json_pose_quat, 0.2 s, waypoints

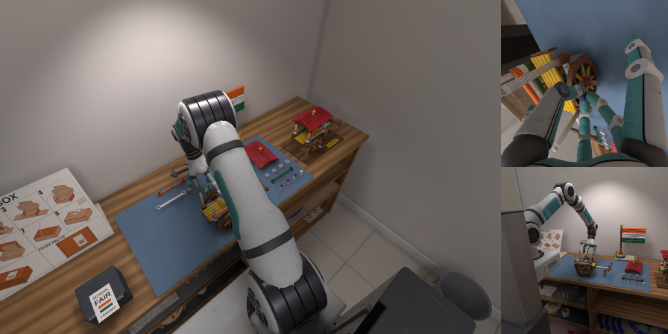R 554 -119 108, -46 0 -89, 30 -94 -15, 7, tips 0 -11 147, 92 -30 144, 7 8 147, -8 11 146, -93 -30 144. Base. Camera 4 135 887, 51 -43 -74, -65 -76 0
{"arm": {"position": [0.554, -0.119, 0.108], "rotation": [0.039, -0.956, -0.168, 0.236], "gripper": 0.007, "thumb": [0.000, -0.011, 0.147], "index": [0.092, -0.030, 0.144], "middle": [0.007, 0.008, 0.147], "ring": [-0.008, 0.011, 0.146], "little": [-0.093, -0.030, 0.144]}, "base": [0.000, 0.000, 0.000]}

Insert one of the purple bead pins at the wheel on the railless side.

{"arm": {"position": [0.554, -0.119, 0.106], "gripper": 0.000, "thumb": [-0.001, -0.005, 0.143], "middle": [0.005, 0.007, 0.146], "ring": [-0.002, 0.003, 0.141]}}
